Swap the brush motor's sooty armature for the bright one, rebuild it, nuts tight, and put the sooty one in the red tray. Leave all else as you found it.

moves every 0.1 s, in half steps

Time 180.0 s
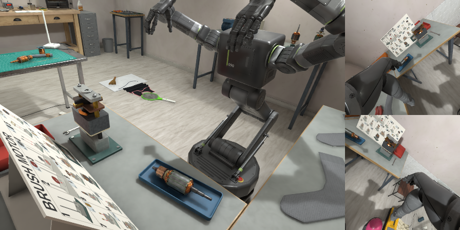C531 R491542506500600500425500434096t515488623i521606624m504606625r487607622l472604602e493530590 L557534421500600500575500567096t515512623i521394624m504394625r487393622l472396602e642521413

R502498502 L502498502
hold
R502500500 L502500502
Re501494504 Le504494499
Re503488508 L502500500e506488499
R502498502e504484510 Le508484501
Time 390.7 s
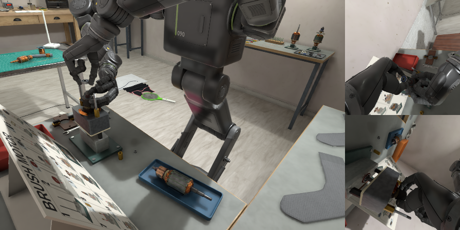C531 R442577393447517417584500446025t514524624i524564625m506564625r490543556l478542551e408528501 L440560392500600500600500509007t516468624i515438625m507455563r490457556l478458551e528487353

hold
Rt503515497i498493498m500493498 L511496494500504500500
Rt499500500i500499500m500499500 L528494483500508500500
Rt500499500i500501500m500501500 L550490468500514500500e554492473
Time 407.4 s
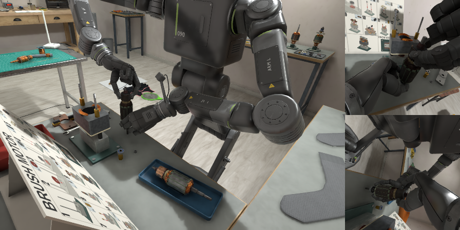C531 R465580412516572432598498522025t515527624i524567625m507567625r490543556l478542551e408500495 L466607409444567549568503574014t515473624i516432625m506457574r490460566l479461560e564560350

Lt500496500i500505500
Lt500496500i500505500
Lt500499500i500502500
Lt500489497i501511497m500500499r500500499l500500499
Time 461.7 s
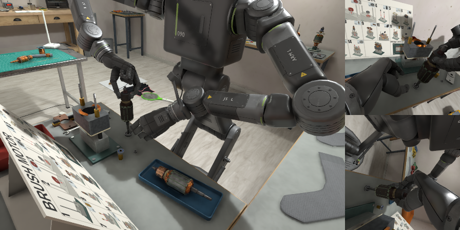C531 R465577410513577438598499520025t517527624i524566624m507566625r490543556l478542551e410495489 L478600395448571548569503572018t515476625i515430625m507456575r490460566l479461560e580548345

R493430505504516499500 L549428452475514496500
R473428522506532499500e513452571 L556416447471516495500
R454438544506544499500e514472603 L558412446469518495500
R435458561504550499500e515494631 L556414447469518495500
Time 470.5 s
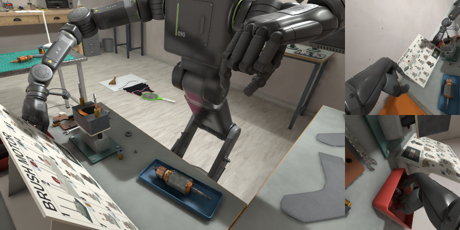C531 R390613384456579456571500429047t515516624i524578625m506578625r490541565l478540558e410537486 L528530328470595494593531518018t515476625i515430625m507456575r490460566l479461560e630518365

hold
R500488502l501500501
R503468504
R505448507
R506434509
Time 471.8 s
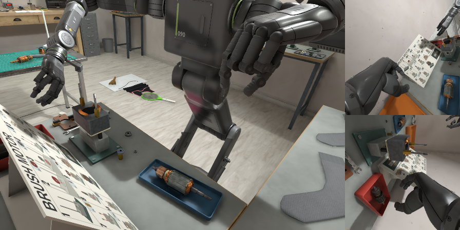C531 R399580400447561441574499433047t515516624i524578625m506578625r490541566l479540559e409512514 L527530328470595494593531518018t515476625i515430625m507456575r490460566l479461560e630518365

R558426549483526466500e520426551
R553436528492538447500e516426526
R547444515498542436500e514438512
R544448511501542431500e514452512
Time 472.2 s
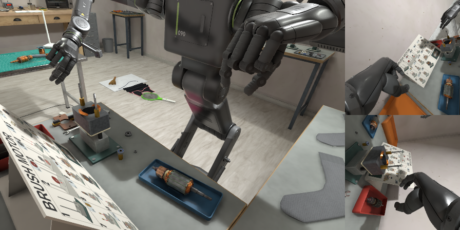C531 R411566409454570446552472419047t515516624i524578625m506578625r490541566l479540559e412499522 L528530328470595494593531518018t515476625i515430625m507456575r490460566l479461560e630518365

R545446513501542431500e515466518
R545446515499544431500e516474522
R550448508502544433500e510478515
R559448499503544433500e506480497
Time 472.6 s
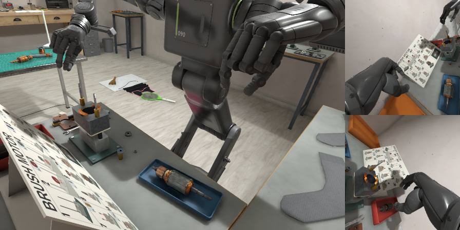C531 R421556412476587456510457410047t515516624i524578625m506578625r490541566l479540559e415494525 L528530328470595494593531518018t515476625i515430625m507456575r490460566l479461560e630518365

R573456478507540444500e492478463
R588470454514532463500e480476410
R597482432521524480500e481458357
R601488421524518488500
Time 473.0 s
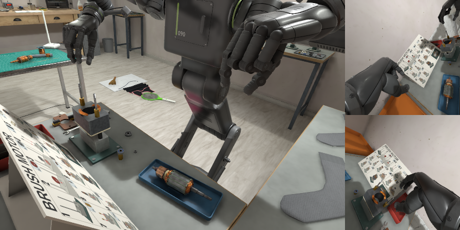C531 R435550407492594466480465409047t515516624i524578625m506578625r490541566l479540559e412488510 L528530328470595494593531518018t515476625i515430625m507456575r490460566l479461560e630518365

R601492419523516490500
R599498422518516487500e535446337
R598506426511514478500e535474361
R595514432501512465500e523508391
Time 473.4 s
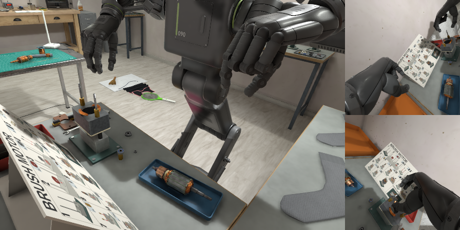C531 R458550390499598481466482408047t515516624i524578625m506578625r490541566l479540559e418478478 L528530328470595494593531518018t515476625i515430625m507456575r490460566l479461560e630518365

R591524437493510457500e506546412
R590530439488510451500e498568423
R589532437486510450500e497584428
R591534437484510448500e501592431
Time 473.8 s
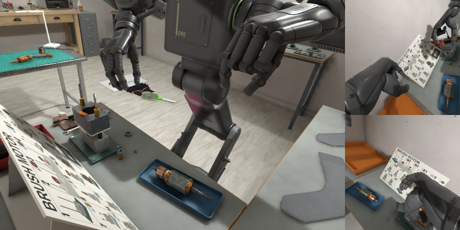C531 R477555377527593475455489411047t515516624i524578625m506578625r490541566l479540559e419489462 L527530328470595494593531518018t515476625i515430625m507456575r490460566l479461560e630518365

R591536437484510448500e509602432
R590542439486510450500
R576558445487510456500
R550584458491508467500
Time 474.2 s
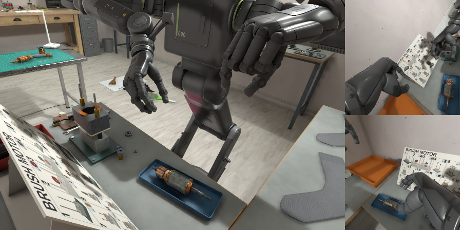C531 R494561366551579466448497415047t515516624i524578625m506578625r490541566l479540559e422511450 L528530328470595494593531518018t515476625i515430625m507456575r490460566l479461560e630518365

R520608473493504481500e520620483
R499618484e516602497
R491622491e517590503
R487618494
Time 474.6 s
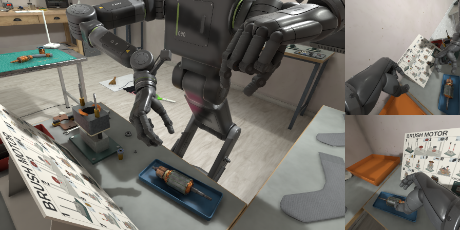C531 R498585360560570462445500416047t515516624i524578625m506578625r490541566l479540559e425532448 L527530328470595494593531518018t515476625i515430625m507456575r490460566l479461560e630518365

R489604494
R491578495
R494550499
R496522501
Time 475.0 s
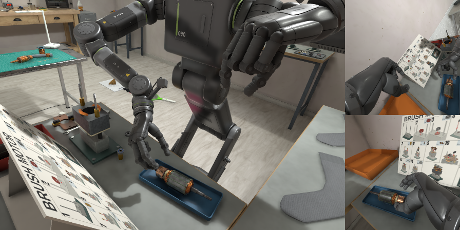C531 R497602358560571462446500416047t515516624i524578625m506578625r490541566l479540559e428545450 L528530328470595494593531518018t515476625i515430625m507456575r490460566l479461560e630518365

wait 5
R498498502
hold
hold
hold
hold
R498498500
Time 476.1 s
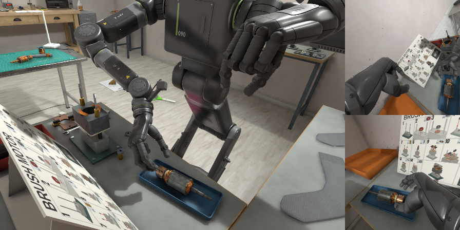C531 R497602358559571461445500416047t515516624i524578625m506578625r490541566l479540559e428546451 L528530328470595494593531518018t515476625i515430625m507456575r490460566l479461560e630518365

R496498499
Re501492494
hold
R500498502
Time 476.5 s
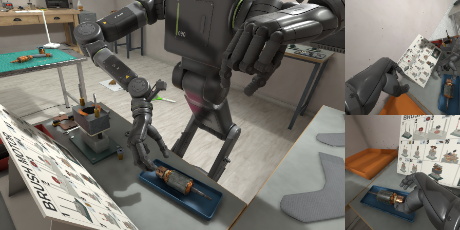C531 R496602358559571461445500416047t515516624i524578625m506578625r490541566l479540559e428545450 L528530328470595494593531518018t515476625i515430625m507456575r490460566l479461560e630518365

hold
R502508502
R504524501500502500500
R506536501
R506540501
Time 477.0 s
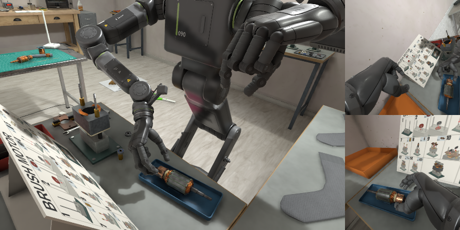C531 R497607358559571461445500417047t515516624i524578625m506578625r490541566l479540559e430548450 L528530328470595494593531518018t515476625i515430625m507456575r490460566l479461560e630518365

R506534499
R504528499e514516496
R502518500
hold
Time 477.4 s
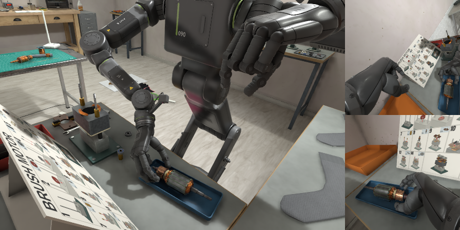C531 R498613357559571461445500417047t515516624i524578625m506578625r490541566l479540559e432552450 L528530328470595494593531518018t515476625i515430625m507456575r490460566l479461560e630518365

hold
hold
Rt500505500i500495500m500496501
hold
Rt500505500i500495500m500496500
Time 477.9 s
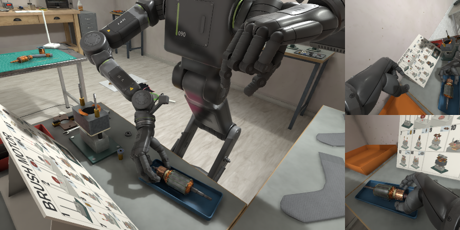C531 R498613357559571461445500417041t515519624i524574625m506575626r490541566l479540559e432552450 L528530328470595494593531518018t515476625i515430625m507456575r490460566l479461560e630518365

Rt500504500i500495500m500495500
Rt500504500i500496500m500495500
Rt500504500i500495500m500495500
Rt500504500i500495500m500495500
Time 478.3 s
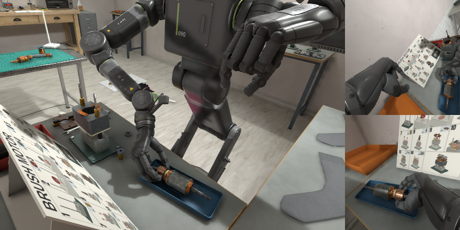C531 R498613357559571461445500417031t515523625i524569625m506569625r490541566l479540559e432552450 L528530328470595494593531518018t515476625i515430625m507456575r490460566l479461560e630518365

Rt500499500i500495500m500495500
Rt500499500i501500500m500495500
Rt500503500i500499500m500499500
Rt501515497i499495499m500496498r500500498l500500499
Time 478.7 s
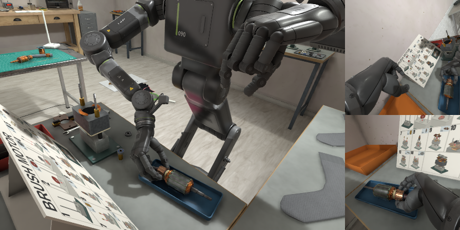C531 R498613357559571461444500417029t515522625i524567625m506565626r490541566l479540559e432552450 L528530328470595494593531518018t515476625i515430625m507456575r490460566l479461560e630518365

Rt502525493i498489497m500492496r500500497l500500497
Rt502522494
Rt502521494i499489497m499490496r500500497
Rr500500497l501501498
Rl501501498
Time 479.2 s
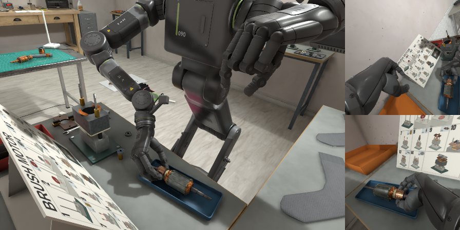C531 R498613357559571461444500417025t515525624i524566625m506565625r490541561l479540555e432552450 L528530328470595494593531518018t515476625i515430625m507456575r490460566l479461560e630518365

Rr500500497l501501498
Rl500500498
hold
Rr500501497l500500498
R502492500505502505500
R504484497508502513500
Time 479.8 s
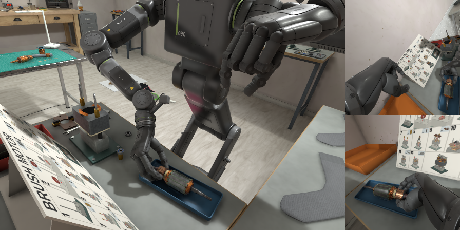C531 R498613357558572461444500417025t515525624i524566625m506565625r490541558l479541552e433552450 L528530328470595494593531518018t515476625i515430625m507456575r490460566l479461560e630518365

R505478495511500517500r500501498l500501499
R506480497511498517500t503524493i498488497m500489496
R508480497513500516500t503527491i498487496m500488495r500501499
R508478497513500518500t504529490i498485495m500486494
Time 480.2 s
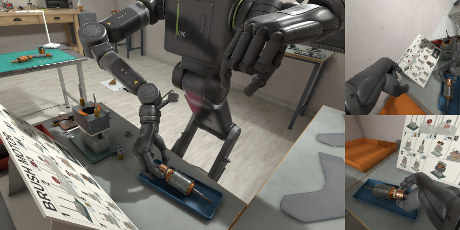C531 R499609356548581468444501417025t514526624i524566626m506565625r490542556l478542551e434544443 L528530328470595494593531518018t515476625i515430625m507456575r490460566l479461560e630518365

R511472494514500522500
R513464492516500526500
R520448487522500535500e546448444
R527436481525498543500e562458442
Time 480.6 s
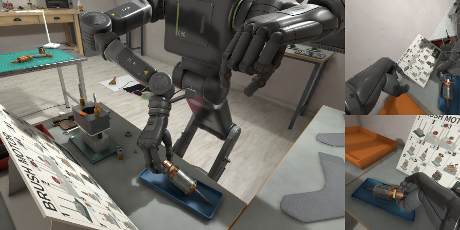C531 R502602354531593478444499417025t514526624i524565625m506565625r490542556l478542551e440534434 L528530328470595494593531518018t515476625i515430625m507456575r490460566l479461560e630518365

R537430480524494547500e579472439
R543432479520490549500e588484443
R543440479512484551500e586496454
R543448479506478552500e583502462
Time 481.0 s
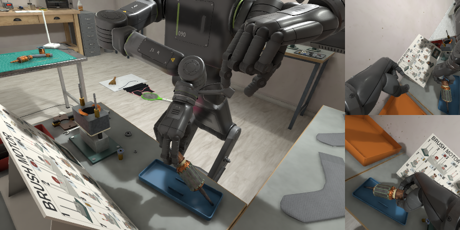C531 R508591350499600491452492413025t515525624i524565625m506565625r490542556l478542551e455530424 L528530328470595494593531518018t515476625i515430625m507456575r490460566l479461560e630518365

R538460484497472547500e563508476
R534470486493466544500e546516487
R531474489490460540500e533520493
R531476489490460540500e528528498
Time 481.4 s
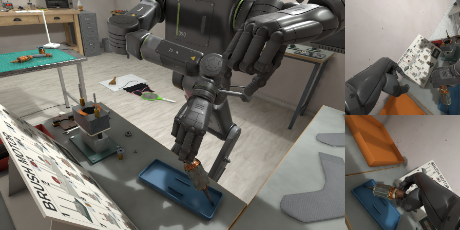C531 R514585347473595483479477405025t515525624i524565625m506565625r490542556l478542551e464532420 L528530328470595494593531518018t515476625i515430625m507456575r490460566l479461560e630518364

R529480489492458536500e518530501
R527484490491456534500e509532507
R525486492493452530500e499528508
R525488492495450529500e492528511
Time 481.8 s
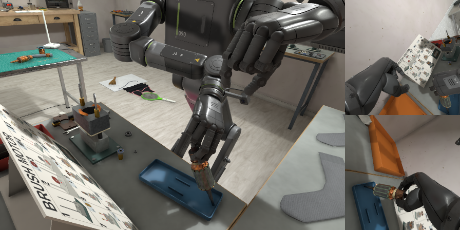C531 R519582344460586468513471405025t516525624i524565625m506564625r490542556l478542551e466538421 L528530328470595494593531518018t515476625i515430625m507456575r490460566l479461560e630518364

R521490493494450527500e490528512
R523490492494450527500e488528514
R521492493494450527500e488528516
R521492493496450527500e488526516
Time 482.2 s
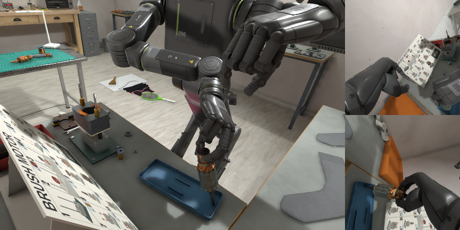C531 R524581342459577452549474417025t516525624i524565625m506564625r490542556l478542551e463544424 L528530328470595494593531518018t515476625i515430625m507456575r490460566l479461560e630518364

R519494493498448523500e486520514
R517494491501448520500e484514513
R515498490503446520500e485508508
R515498490503446520500e488500504
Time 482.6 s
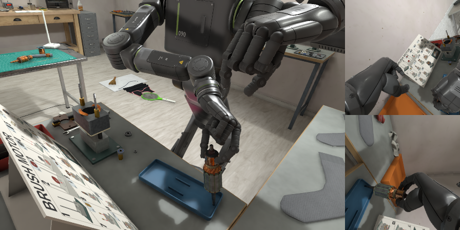C531 R528580339468572439578484440025t516525624i524565625m506564625r490542556l478542551e459547427 L528530328470595494593531518018t515476625i515430625m507456575r490460566l479461560e630518365

R515500492503446520500e489482496
R515500492505446519500e490464489
R513498490505446517500e496456485
R513496490504446515500e497444482
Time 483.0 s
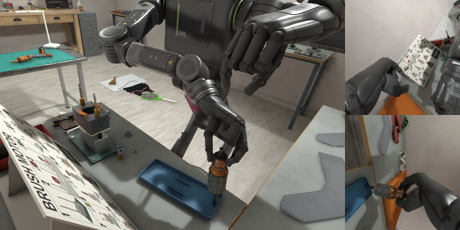C531 R531579337481571432594494467025t516525624i524565625m506564625r490542556l478542551e457541426 L528530328470595494593531518018t515476625i515430625m507456575r490460566l479461560e630518365

R505486493502450512500e495432481
R499474496501454508500e494432485
R494460499501454504500e493456493
R494454503500456500500e498486498
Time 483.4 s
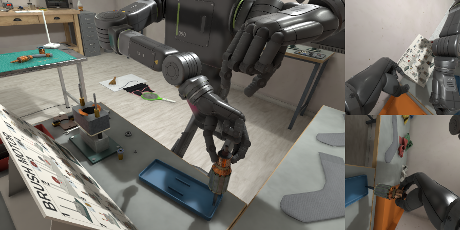C531 R532575335501571430600501502025t517525625i524566625m506564625r490542556l478542551e455530423 L528530327470595494593531518018t515476625i515430625m507456575r490460566l479461560e630518365

R495454505500460500500e504510501
R497460507498466500500e512516498
R499474506498480500500e512510496
R501488504e508502497
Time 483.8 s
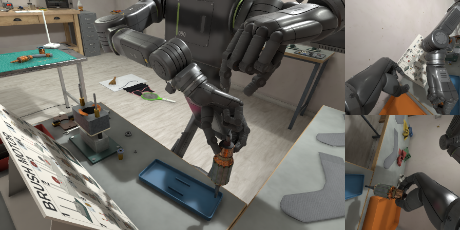C531 R532570336514571431598500520025t517525625i524566625m506564625r490542556l478542551e455532424 L527530328470595494593531518018t515476625i515430625m507456575r490460566l479461560e630518365

R501494504500498500500e506500497
Re504496497
Rt500529490m499488495
hold
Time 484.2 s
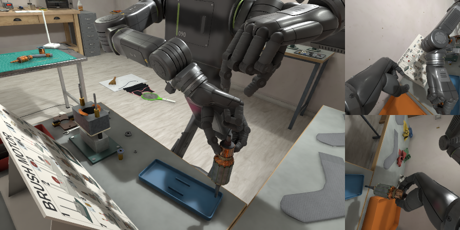C531 R533569336515571431598500521025t516525624i524566625m506564625r490542556l478542551e456532424 L528530328470595494593531518018t515476625i515430625m507456575r490460566l479461560e630518364

hold
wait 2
R501494504
hold
hold
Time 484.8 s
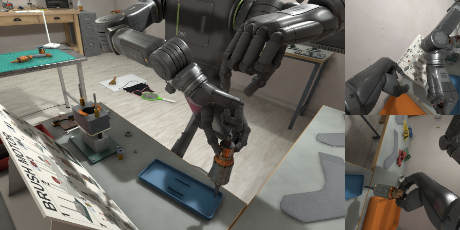C531 R533569336515571431598500521025t516525624i524566625m506564625r490542556l478542551e456532424 L528530328470595494593531518018t515476625i515430625m507456575r490460566l479461560e630518364

R485494521 Lt500504500i500496500
R467492538
R445490559 Li500496500
R431488574e417488550
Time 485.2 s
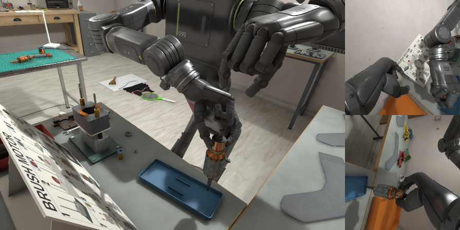C531 R527569342515571431598500521025t516525624i524566625m506564625r490542556l478542551e448532428 L528530328470595494593531518023t515480625i515427625m507456575r490460566l479461560e630518364

R420490584502500502500
R417490588 L499500506498502500500
R417488588 L490510516490508502500
R417488590502500502500e424494583 L480524529481514505500
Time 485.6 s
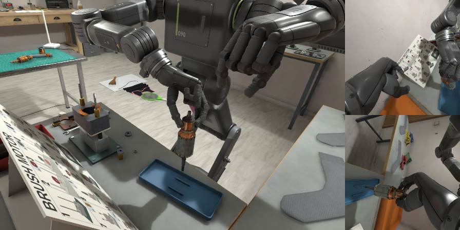C531 R511568358514571431598501521025t516525624i524566625m506565625r490542556l478542551e430531442 L527531328469595493594532515024t515480625i515426625m507456575r490460566l479461560e630518365

R417490590e431490586 L465540548469524509500
R419490588e437492591 L455554564461532512500
R422492585e446498594 L449566573454538513500
R428492582e456498592 L447568575452540516500
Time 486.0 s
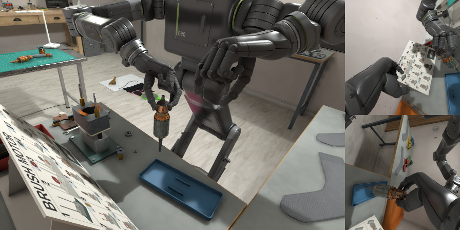C531 R497567373514572432598501521025t516525624i524566625m506565625r490542556l478542551e417530460 L520539337461590479592538493024t515480625i515426625m507456575r490460566l479461560e632520367

R433496577e463500589 L445572574450540516500
R439498573502500502500e471502586 L445572572452540516500
R444498568e477502583 L444572568452540516500
R450498565e482500580 L445568559456536515500
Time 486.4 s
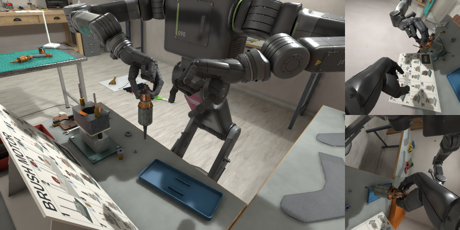C531 R483566389513572432598502521025t516525624i524565625m506565625r490542556l478542551e411530478 L507555351443573463579537452024t515480625i515426625m507456575r490460566l479461560e629518363

R461500551e488500563 L457554545465526512500
R475498532e494496537 L470532531479518507500
R485498521 L481520521486512504500
R487496518e498500523 L484518517488510502500e479506483
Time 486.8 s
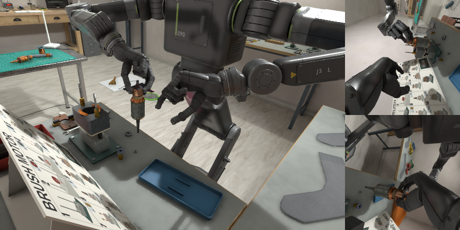C531 R478567396513572432598502521025t515525624i524566625m506565625r490542556l478542551e409531487 L500563358433563460569531435024t515480625i515426625m507456575r490460566l479461560e622517357

R487498518e499498522 L484520517488510502500e479512485
R485490519e500488524 L483516519488510504500e479512485
R485502521e499498522 L481530519488512504500
R485500521e499500522 L481528519486512504500
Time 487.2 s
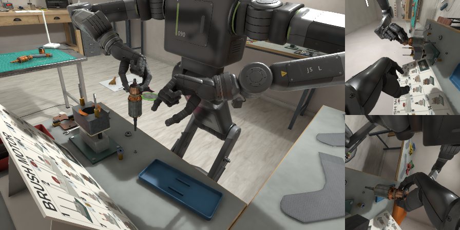C531 R475567399513573432598502521025t515525624i524566625m506565625r490542556l478542551e408530492 L497566360430559460564528429024t515480625i515426625m507456575r490460566l479461560e619519354

R483502523e499502531 L475530524483514507500
R478508530e500504538 L468542529475518508500
R473512533e501504544 L459552537469524509500
R474518530e502506540 L452558542465528510500
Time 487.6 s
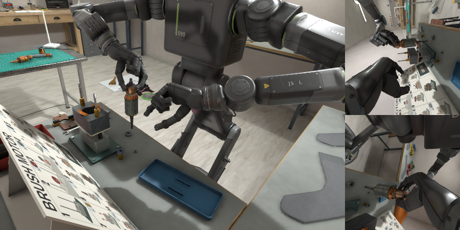C531 R471569404513573432598502521025t515525624i524566625m506565625r490542556l478542551e408531498 L491574365422549460554519418024t515480625i515426625m507456575r490460566l479461560e613530351

R478526526e503506534 L448564545463530512500
R483530521 L456558539467526509500
R486528516 L467544532475522508500
R494518511 L481524519485514504500
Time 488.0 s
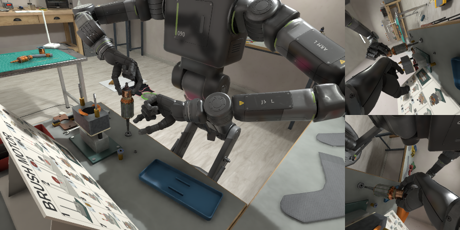C531 R467575408513572432598502521025t515525624i524565625m506565625r490542556l478542551e409533504 L481584373413535466537503407024t515480625i515426625m507456575r490460566l479461560e603541349

hold
L500500502
hold
hold
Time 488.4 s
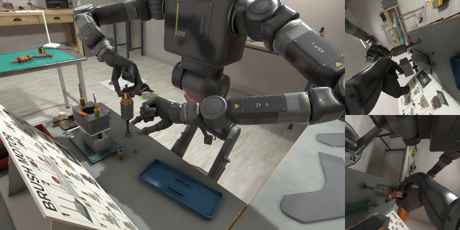C531 R467576409513573432598502521025t515525624i524565625m506565625r490542556l478542551e409534505 L480586374412533467535500406024t515480625i515426625m507456575r490460566l479461560e601542348

hold
hold
hold
hold
